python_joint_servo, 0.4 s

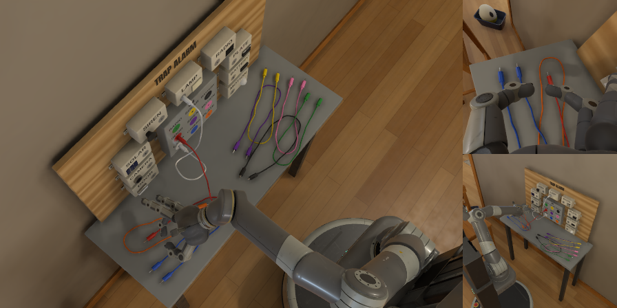R joints -89 44 -72 108 83 61 -29, 570 468 71, 36 61 -70, 92 -36 16, 18, tips 0 -22 158, 30 125 157, 0 20 160, -30 124 157. Torso joints 497. Base. Camera 237 573 1490, 26 -29 -92, -70 -71 3
arm.servo_j([-1.552, 0.773, -1.253, 1.889, 1.450, 1.064, -0.512])
arm.gripper.move(0.018)
arm.move_thumb(0.000, -0.022, 0.158)
arm.move_index(0.030, 0.125, 0.157)
arm.move_middle(0.000, 0.020, 0.160)
arm.move_ring(-0.030, 0.124, 0.157)
torso.move(0.497)
base.move(0.000, 0.000, 0.000)

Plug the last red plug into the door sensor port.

arm.servo_j([-1.238, 0.760, -0.984, 1.940, 1.597, 1.330, -1.167])
arm.move_index(0.030, 0.124, 0.157)
torso.move(0.496)
